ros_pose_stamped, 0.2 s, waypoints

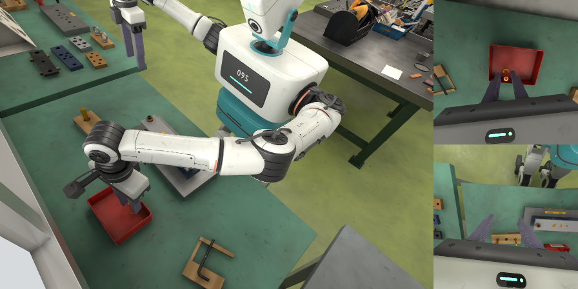R 355 -299 218, -1 0 -100, 1 100 0, 70. L 587 86 60, 0 -1 -100, 34 -94 1, 30. Base. Camera 631 392 647, -48 -44 -76, -77 63 12
right_pose: {position: {x: 0.3554, y: -0.2993, z: 0.2181}, orientation: {x: -0.006, y: -1.000, z: -0.001, w: 0.004}}
right_gripper: {position: 0.0703}
left_pose: {position: {x: 0.5870, y: 0.0860, z: 0.0596}, orientation: {x: 0.985, y: 0.174, z: -0.002, w: 0.004}}
left_gripper: {position: 0.0300}
base: {forward: 0.0000, left: 0.0000, turn_left: 0.000}

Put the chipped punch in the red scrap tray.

right_pose: {position: {x: 0.3555, y: -0.2987, z: 0.2181}, orientation: {x: -0.006, y: -1.000, z: -0.001, w: 0.004}}
left_pose: {position: {x: 0.5867, y: 0.0860, z: 0.0611}, orientation: {x: 0.985, y: 0.173, z: 0.004, w: 0.002}}
base: {forward: 0.0004, left: 0.0002, turn_left: 0.000}
